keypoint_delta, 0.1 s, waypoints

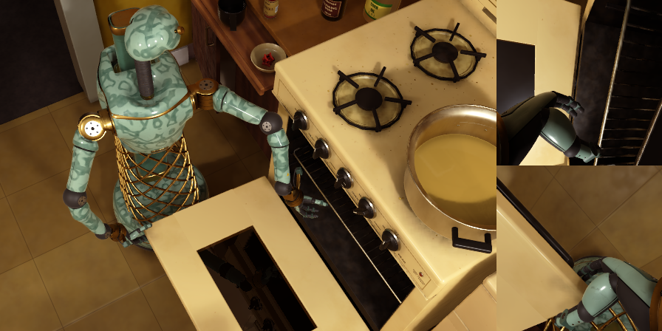R -274 2073 941, 84 24 49, -21 97 -12, 69, tips 13 -2 104, 18 81 106, 3 80 105. L 326 1876 949, 95 31 -9, 31 -95 -2, 58, tips 12 -3 104, 21 -70 106, 3 -76 105. Camera 2097, 4 86 51, 100 -4 0

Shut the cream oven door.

R512482508500495500498503499t499500500i500499500m500500500 L451489480502502508495509508t500500500i497495499m500501500
